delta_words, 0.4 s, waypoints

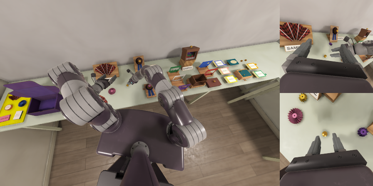R -105 820 522, -48 85 23, 43 -1 90, 40. L -249 640 458, 31 37 87, 94 -23 -24, 94. Camera 906, 0 90 43, 100 0 0

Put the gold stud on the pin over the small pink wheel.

R left 30 down 16 away 5 tipaway 1 ccw 3 tipleft 1 L right 0 tipaway 0
